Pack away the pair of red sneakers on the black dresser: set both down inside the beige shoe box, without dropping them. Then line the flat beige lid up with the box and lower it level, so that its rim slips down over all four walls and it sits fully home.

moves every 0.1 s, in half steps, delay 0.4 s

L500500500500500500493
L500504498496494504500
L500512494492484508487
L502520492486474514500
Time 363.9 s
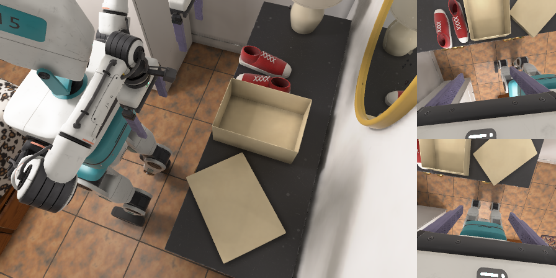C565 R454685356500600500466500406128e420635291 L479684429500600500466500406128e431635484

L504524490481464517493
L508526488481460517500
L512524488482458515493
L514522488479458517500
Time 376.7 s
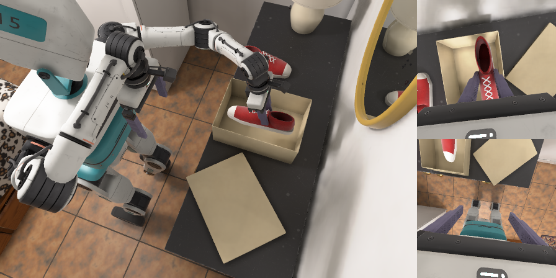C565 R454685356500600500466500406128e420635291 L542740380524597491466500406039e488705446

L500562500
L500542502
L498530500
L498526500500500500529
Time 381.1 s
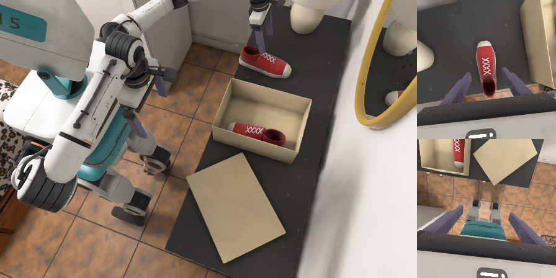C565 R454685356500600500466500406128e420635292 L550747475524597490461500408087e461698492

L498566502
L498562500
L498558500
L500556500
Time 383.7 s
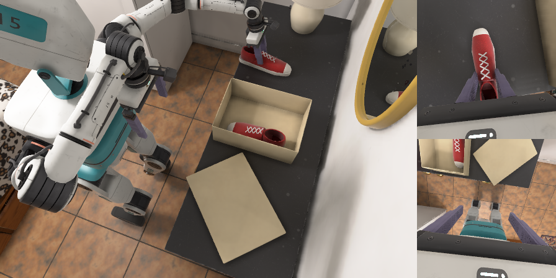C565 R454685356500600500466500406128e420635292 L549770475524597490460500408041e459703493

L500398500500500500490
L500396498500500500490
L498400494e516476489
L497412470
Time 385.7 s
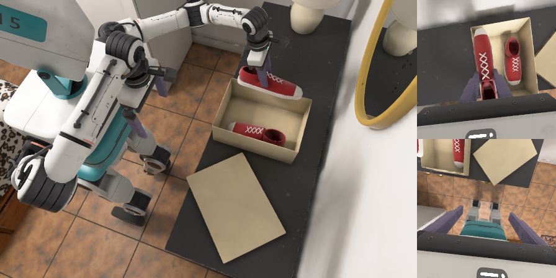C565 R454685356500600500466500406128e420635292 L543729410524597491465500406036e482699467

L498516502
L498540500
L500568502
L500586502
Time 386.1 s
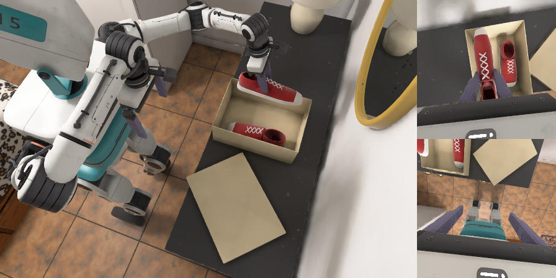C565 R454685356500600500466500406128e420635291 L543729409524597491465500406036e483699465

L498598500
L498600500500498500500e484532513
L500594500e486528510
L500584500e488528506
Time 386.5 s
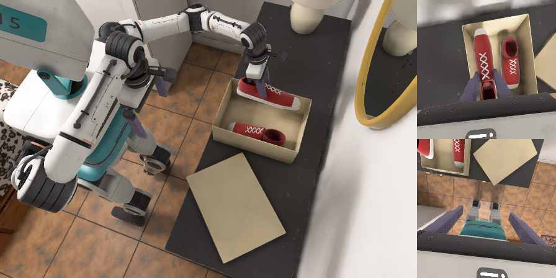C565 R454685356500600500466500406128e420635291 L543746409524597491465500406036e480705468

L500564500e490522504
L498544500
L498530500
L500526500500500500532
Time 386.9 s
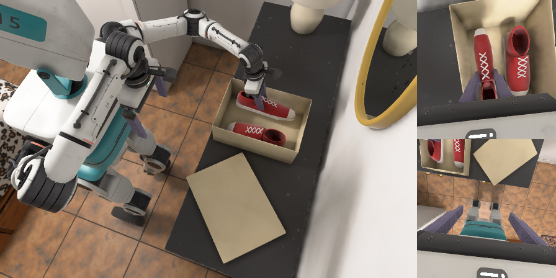C565 R454685356500600500466500406128e420635291 L543766409524597491466500406036e477712470

hold
L500504500
hold
hold
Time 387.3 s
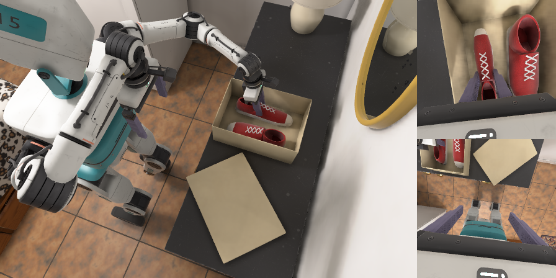C565 R454685356500600500466500406128e420634291 L543772409524597491466500406036e476715470

hold
hold
hold
R510512492 L500484500
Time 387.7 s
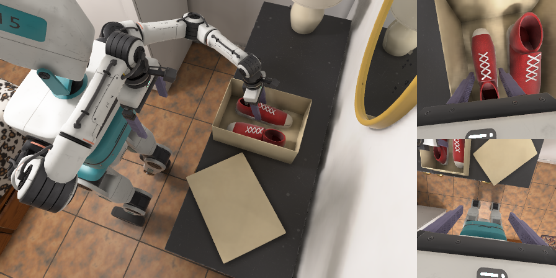C565 R454685356500600500466500406128e420635291 L543773409524597491466500406068e476715470

R525526483 L500462500
R541544469 L500436500
R553558460 L500418500
R559566456 L500406500
R561568454e519538477 L502402504
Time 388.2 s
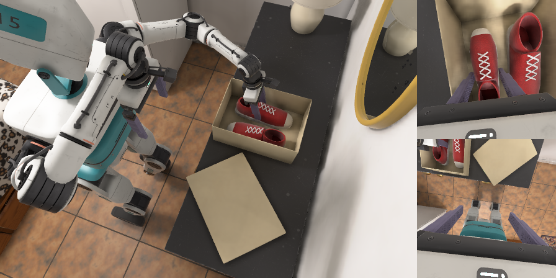C565 R456687355500600500466500406128e421636290 L543769409525596491466500406068e476714470

R561570454e517536481 L505404520
R563570454e519540481 L511410536
R563568454e520542485 L514420554
R563568454e520542489 L518432569
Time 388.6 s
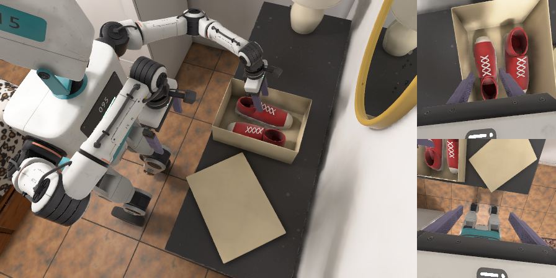C565 R469701345500600500466500406128e426645285 L543749409525596491466500406068e479708469

R563570454e520542491 L520440571
R563570454e520542495 L518444565
R564570452e522542501 L514458548
R561570454500500498496 L509474534
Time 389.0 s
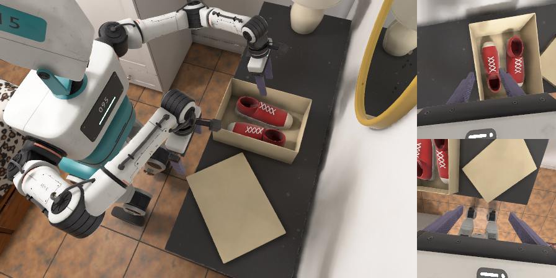C565 R481715336500600500466500406128e430654281 L545733418525597491466500406068e479700471

R557574458 L505488516
R553580462500500498480 L502496504
R547588467 L500500500
R539592471498500500471e520552515
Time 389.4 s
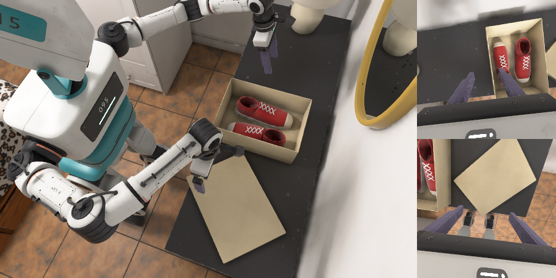C565 R496732325500600500466500406128e435664281 L549722432524597491466499406068e478695473

R533590477e517546519
R529582481500500498495
R520564485
R514542490
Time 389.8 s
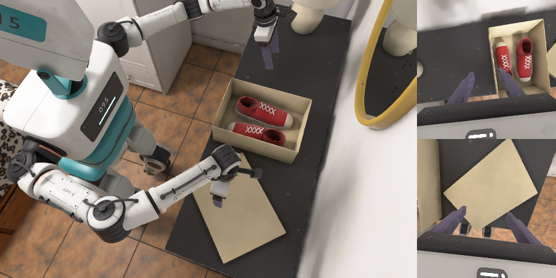C565 R506751317499600500466500406093e440676284 L549721432524597491466500406068e478695473

R508520496
hold
hold
hold
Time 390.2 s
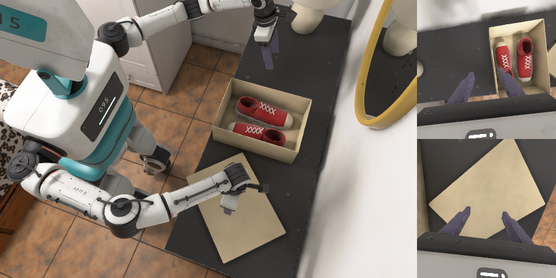C565 R511765314499600500466500406088e443685287 L549721432524597491466500406068e478695473

R500512500
R502526502
R502538502
R502542502
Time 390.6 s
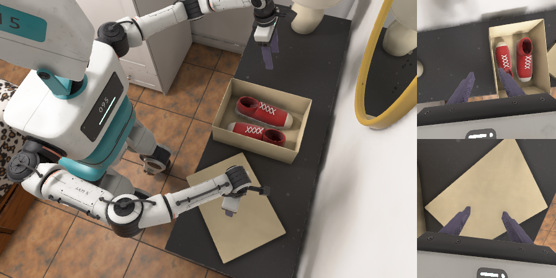C565 R511766313500600500466500406088e443685287 L549721432524597491466500406068e478695473

R500534500
R500524500
R502518500500502498500
R500516500
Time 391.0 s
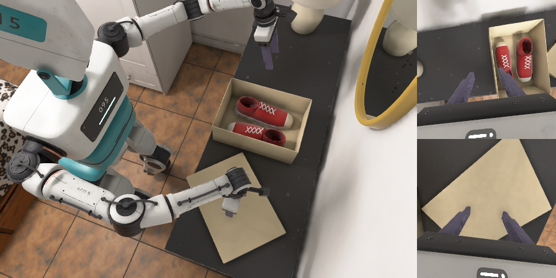C565 R512773314500600500466500406088e444690288 L549721432524597491466500406068e478695473

R492510490e496492490
R485506482e491490478
R479506473
R475506467
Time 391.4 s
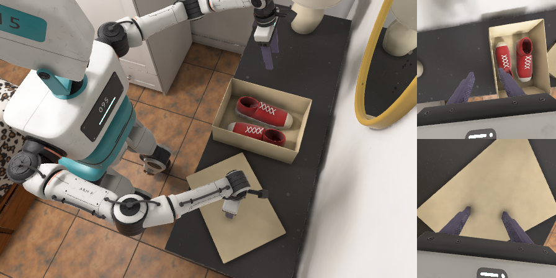C565 R512778314500600500465500406088e444692288 L549721432524597491466500406068e478695473

R473506463
R471506463
R471506463
R473506465
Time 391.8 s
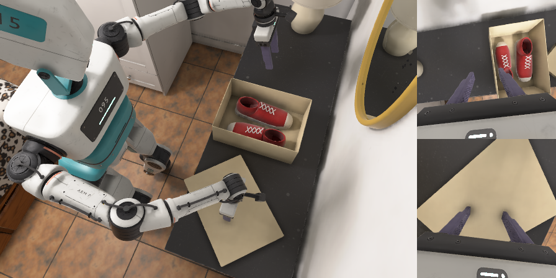C565 R508778309501600500465500406088e441690282 L549721432524597491466500406068e479695473

R479506473
R483504479
R488496488
R496482496e496482496
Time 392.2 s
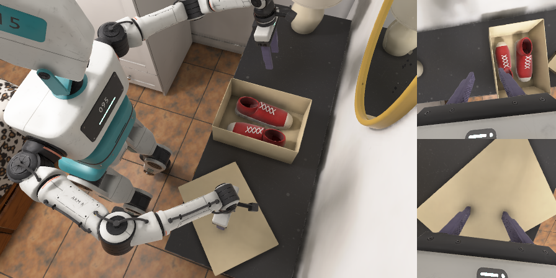C565 R503778302501600500465500406088e436688274 L549721432524597491466500406068e479695473

R500462498
R500454500
R500460500
R500472500
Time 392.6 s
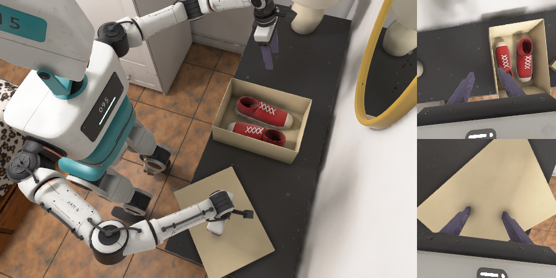C565 R500777299500600500465500406088e434687271 L549721432524597491466500406068e479695473

R500486502
R500496502
R500500500
hold
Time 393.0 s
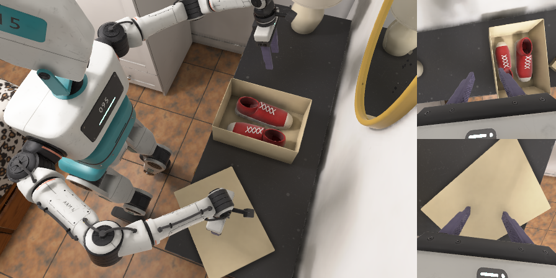C565 R500769298501600500465500406088e433682270 L549721432524597491466500406068e479695473

R496498498500498500495
R483490483506488500500
R467480465512478498490
R446476440512468496500
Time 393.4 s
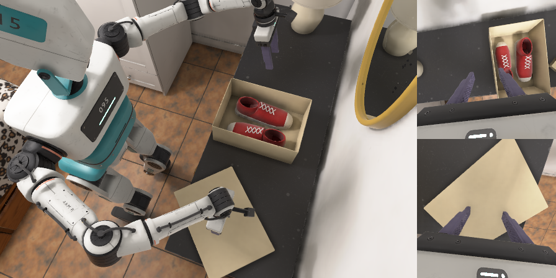C565 R500767298500600500465500406088e433682270 L549721432524597491466500406068e479695473

R432478422508458492495e412490425
R431490410498456490500e408490433
R437506406486458488495e412500445
R451516410480460485500e419504457
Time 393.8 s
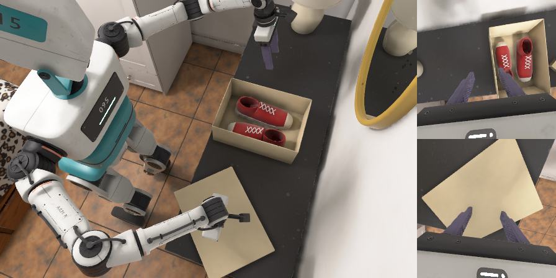C565 R493764291501600507480507402078e423681260 L549721432524597491466500406068e479695473

R463518419477464481495e421502465
R476516431477466477500
R482512441477468473495
R482514451475470473500
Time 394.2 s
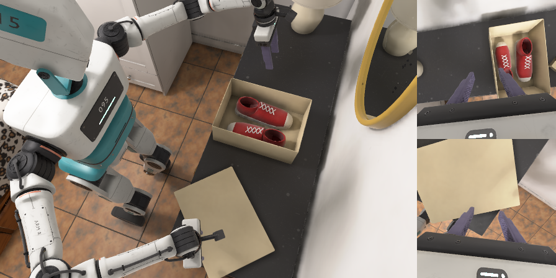C565 R480764271510599501513500401069e403681248 L549721432524597491466500406068e478695473

R479516459473470473500
R471524465471472475500
R463532469469472477500
R449546476467476483500
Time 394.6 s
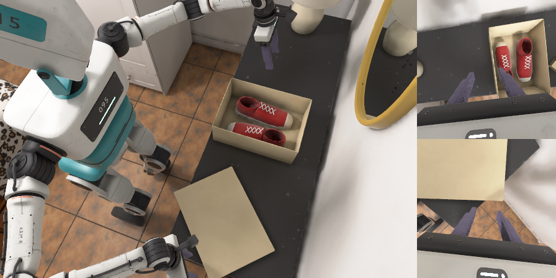C565 R474768257533593486537474411059e386683242 L549721432524597491466500406068e478695473

R439554482464480487500
R434554492464482489500
R434550500468484491500
R438540512470484489500e466526507
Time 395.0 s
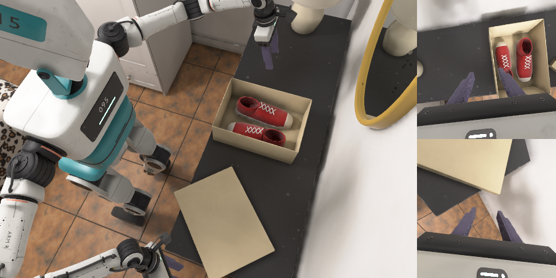C565 R466775251549584475547451426059e370689240 L549721432524597491466500406068e478695473

R443532526472482487500e474528507
R449520544477480483500e480524505
R458506559479478479500e488524504
R470488575481474473500e498532506
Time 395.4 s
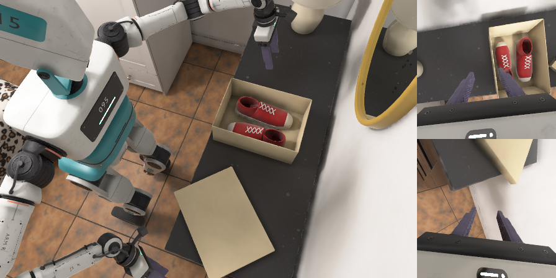C565 R452786251559572463550431447059e360695242 L549721432524597491466500406068e478695473

R481474591483470467500e506542508
R495466600485470464500e514550506
R505462604487470464500e526556509
R511464608487468464500
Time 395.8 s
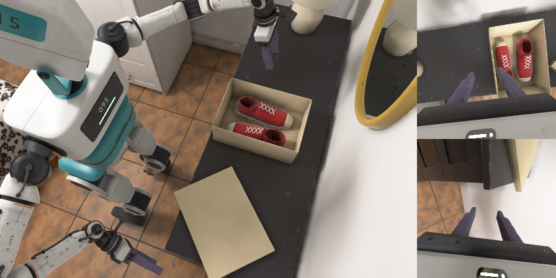C565 R441787266578552465543415471059e357701243 L549721432524597491466500406068e479695473

R512468612487466464500
R512476618487466466500e531574525
R512482618487468468500e533574531
R509486600489474474500e533558529
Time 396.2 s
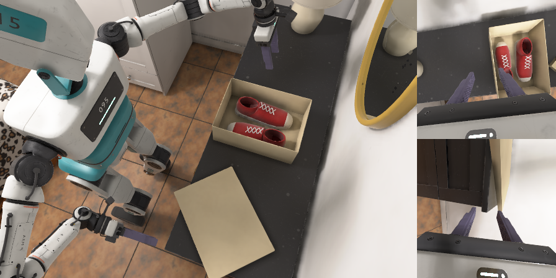C565 R442780287593529479526405486059e362713245 L549721432524597491466500406068e479695473

R506492574493480482500e527540523
R503498540496488490500
hold
hold
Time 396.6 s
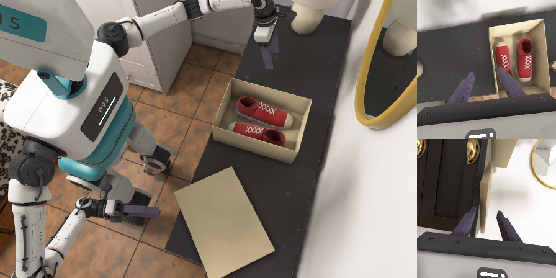C565 R444775313600503501503400499059e370728251 L549721432524597491466500406068e478695473

hold
R512510506500500500496
R526520513500500500492
R535524517
R539526519
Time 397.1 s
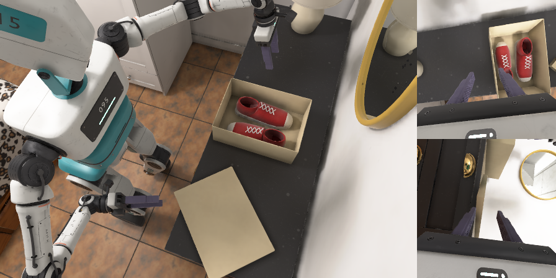C565 R444775316600500504500400500059e372731253 L549721432524597491466500406068e478695473

R539518519
R536508515500500502500
R532502513
R526500511
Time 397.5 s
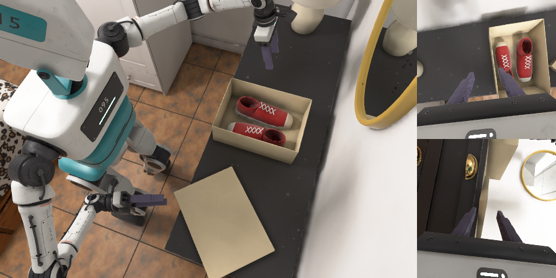C565 R450779319600499504499400500051e377736256 L549721432524597491466500406068e478695473

R514500506
hold
R500500500
R500500500500500500460
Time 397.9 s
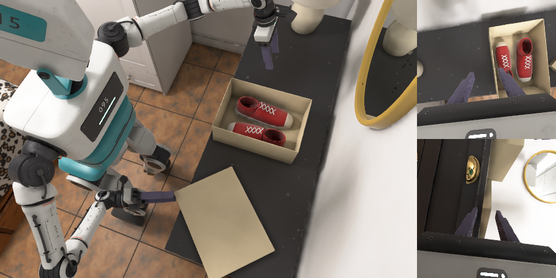C565 R458781322600500504500400500051e381739259 L549721432524597491466500406068e478695473

R500500500500500500460
R500500500500500500460
R500500500500500500460
R500500500500500500475
hold
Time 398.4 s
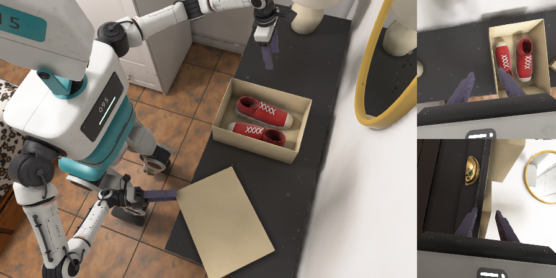C565 R459781323600500504500400500047e381739259 L549721432524597491466500406068e478695473

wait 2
R500486500
R498470498
R494452486500498500500e493466474
R491440472
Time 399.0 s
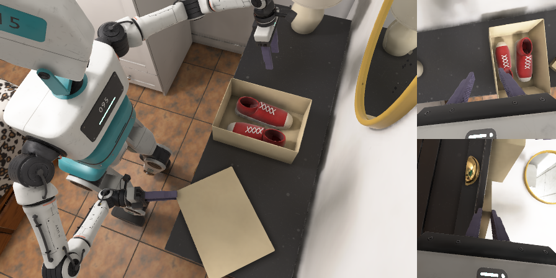C565 R459781323600500504500400500024e381739259 L549721432524597491466500406068e478695473

R484434451500494498500
R476430433500492498500
R472428425498492498500
R472428425498494498500
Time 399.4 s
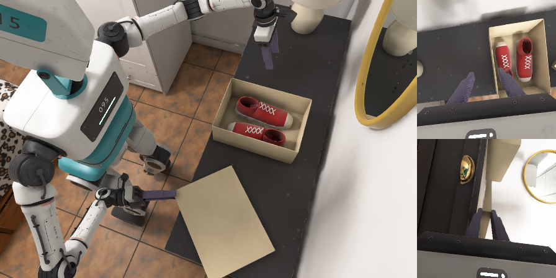C565 R458771320600502505502400500024e378732253 L549721432524597491466500406068e478695473

R472430425500494498500
R470430423500494498500
R470428423500494498500
R476430429500492498500
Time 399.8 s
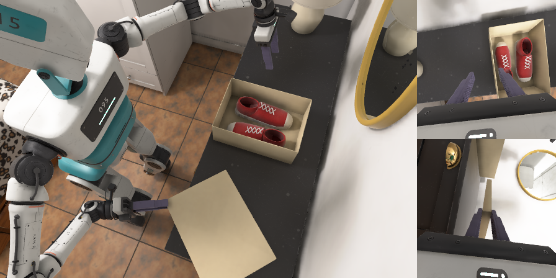C565 R452756305599502512502400500024e360708244 L549721432524597491466500406068e478695473

R493436460500484498500
R514446498500478500500
R539470545500474502500
R554492580500472502500
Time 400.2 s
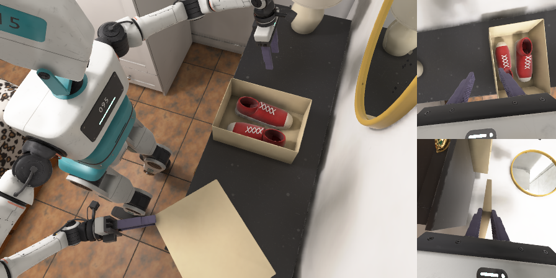C565 R447743290598503517503400500024e336684249 L549721432524597491466500406068e478695473

R557502596500474500500
R555502598500474500500
R553502600500476502500
R553504600500480502500
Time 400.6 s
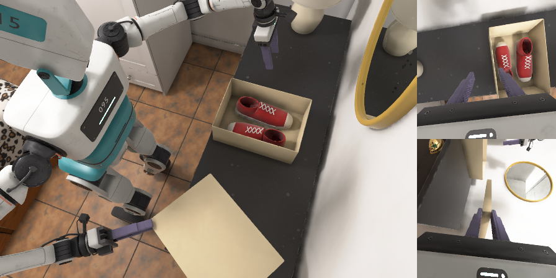C565 R452734294594505535504400501024e337683249 L549721432524597491466500406068e478695473

R551502600500484500500e599558483
R551502600500486500500e608554491
R549504600498486500500
R547504602498488500500
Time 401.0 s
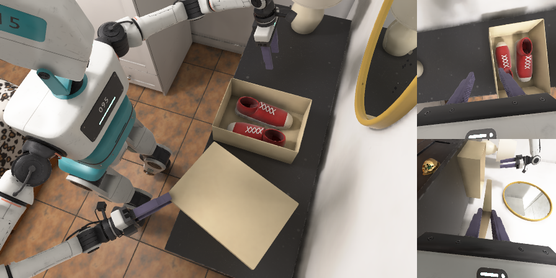C565 R465735318584506553506400502024e354697243 L549721432524597491466500406068e478695473

R547504602500490500500
R547504600500490502500e627518528
R547504600500488502500e627506538
R547506600498488502500
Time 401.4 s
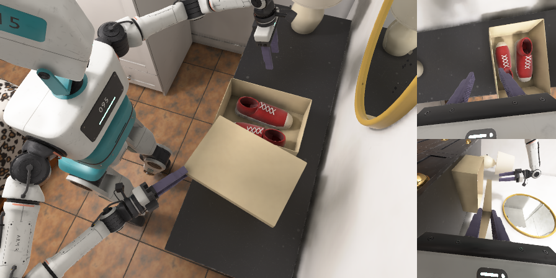C565 R476735340578507562506400503024e378708243 L549721432524597491466500406068e478695473

R547506598498490500500
R545504593498490500500
R539504581500492502500
R532504565500494500500e560500550
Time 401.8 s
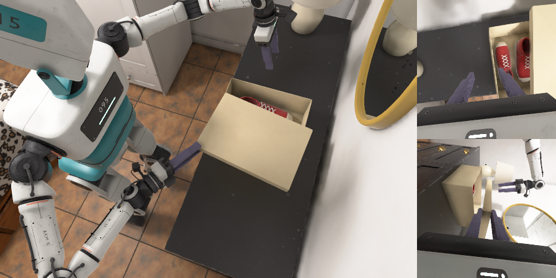C565 R486735362572508569507400504024e405711251 L549721432524597491466500406068e478695473

R521510543500496500500
R511514524
R506510510
hold
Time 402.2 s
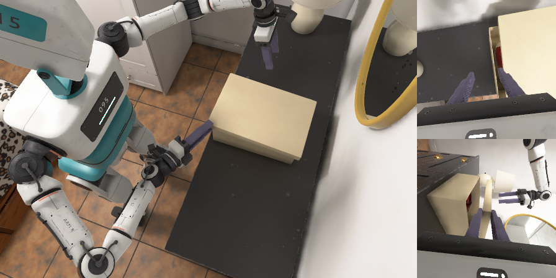C565 R494736379568508573507400504024e422712263 L549721432524597491466500406068e478695473

hold
hold
R496506498500498498500
R494514496
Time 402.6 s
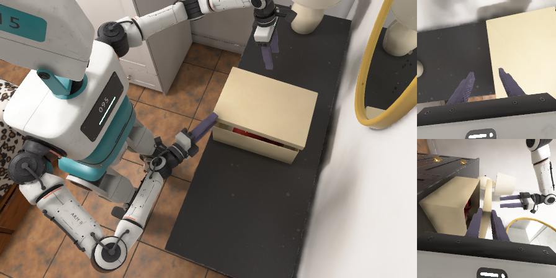C565 R497738383567509574508400505024e425713266 L549721432524597491466500406068e478695473

R496518496500500498500
R498516498
R500514500
R500514498
